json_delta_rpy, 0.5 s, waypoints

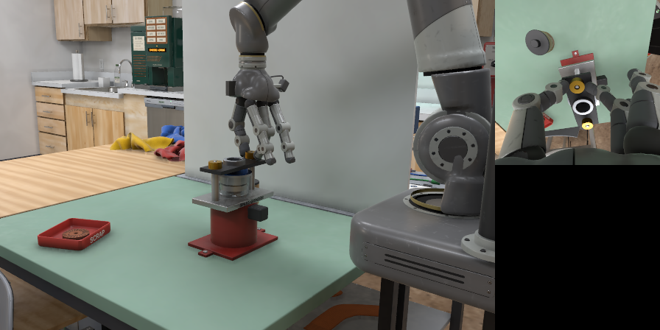R 505 -10 205, 0 0 -100, -97 23 0, 28, tips 0 -27 176, 30 97 176, 0 24 178, -30 107 171. Camera -218 831 415, 64 -74 -22, -75 -66 1

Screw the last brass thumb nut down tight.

{"arm": {"position": {"x": -0.1, "y": 0.3, "z": 4.1}, "rotation": {"roll": 0.0, "pitch": 0.1, "yaw": 51.8}, "grip": 0.22, "thumb": {"thumb_x": 0.0, "thumb_y": -1.7, "thumb_z": 0.0}, "index": {"index_x": 0.0, "index_y": 21.4, "index_z": -13.8}, "middle": {"middle_x": 0.0, "middle_y": 2.0, "middle_z": 0.0}, "ring": {"ring_x": 0.0, "ring_y": 11.3, "ring_z": -8.5}}}
